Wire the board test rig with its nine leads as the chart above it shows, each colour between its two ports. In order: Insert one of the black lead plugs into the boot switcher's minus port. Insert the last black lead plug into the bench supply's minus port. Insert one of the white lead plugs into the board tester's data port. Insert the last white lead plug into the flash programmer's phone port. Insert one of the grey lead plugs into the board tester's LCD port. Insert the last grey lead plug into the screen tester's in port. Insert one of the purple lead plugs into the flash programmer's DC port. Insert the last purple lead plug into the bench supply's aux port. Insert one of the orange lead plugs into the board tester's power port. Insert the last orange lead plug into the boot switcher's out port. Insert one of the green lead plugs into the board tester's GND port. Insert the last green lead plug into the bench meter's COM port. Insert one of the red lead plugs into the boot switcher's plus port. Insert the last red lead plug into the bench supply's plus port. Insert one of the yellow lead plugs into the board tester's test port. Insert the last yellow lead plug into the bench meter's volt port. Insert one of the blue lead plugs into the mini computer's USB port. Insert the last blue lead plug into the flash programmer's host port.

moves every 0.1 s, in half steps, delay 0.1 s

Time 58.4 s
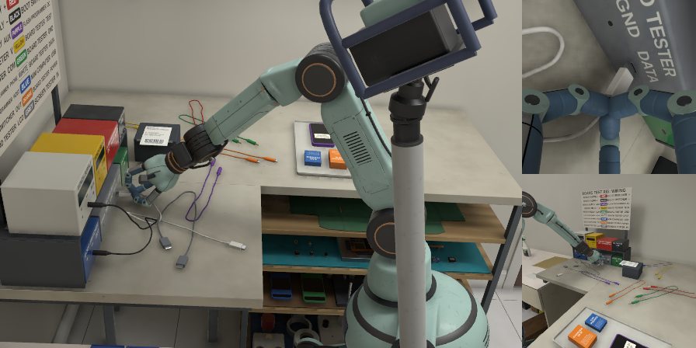C530 R432696557429569514471453584000t500493633i505504631m492505634e539597524

R485500496
R485500496
hold
hold
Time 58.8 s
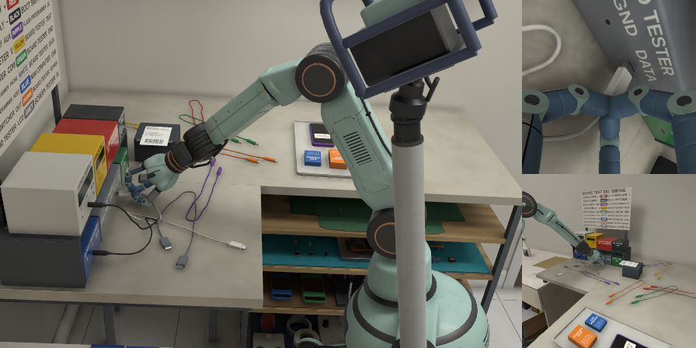C530 R432696557429569514472453584000t500492632i505504631m492505634e539597524

hold
R493502495
R501502493
R508502494
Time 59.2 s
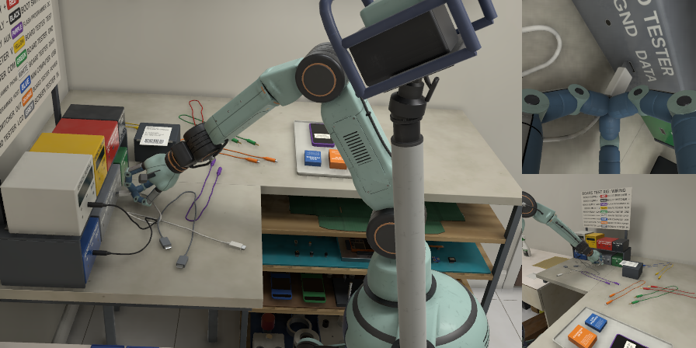C530 R432696557429569514471453584000t500492633i505504631m492505634e539597524

R513502498
R511502499t500510493i490493491m514491488
R504500500t500509494i492495493m512493490
hold
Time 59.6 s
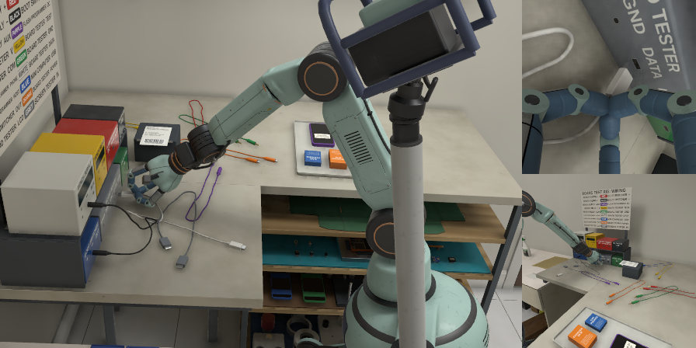C530 R434696556429569514471453584000t500493633i505504631m492505634e540596524

hold
R497500499499502503500
R495500498500506504500
R496502500
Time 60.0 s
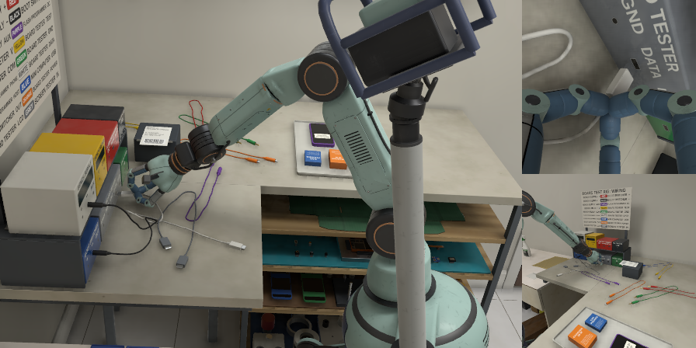C530 R433696556428567515474453584000t500493633i505504631m492505634e540596524

R496502502
R496502504
R496504504
R496502502
